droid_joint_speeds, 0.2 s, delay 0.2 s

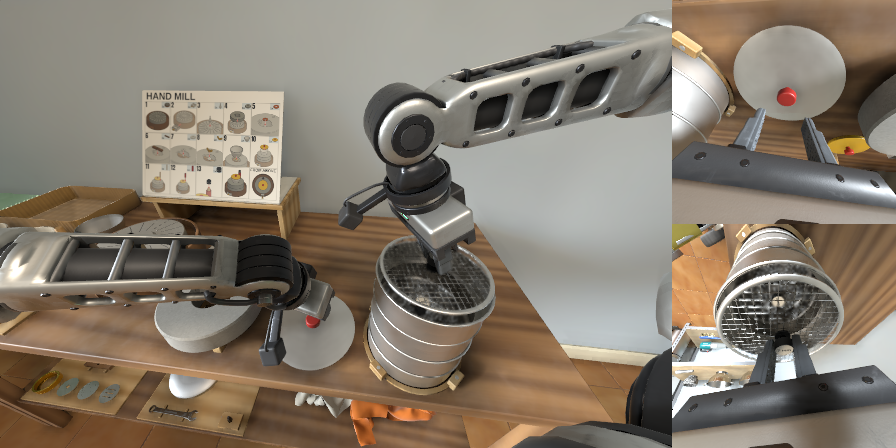R joints 141 50 -123 132 113 -103 168, 289 -273 224, -6 -44 -90, 99 -15 0, 23. L joints 94 8 -103 107 -113 62 -119, 390 -103 78, 31 -32 -90, 72 70 0, 52. Torso joints 361. Base. Camera 121 -36 453, 76 -34 -56, -40 -91 0

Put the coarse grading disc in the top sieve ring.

[-0.08, 0.00, -0.04, 0.07, -0.08, 0.08, 0.08, 1.00, -0.01, 0.00, -0.01, -0.01, -0.01, -0.01, 0.00, 0.53, 0.000, 0.000, 0.000, 0.00]
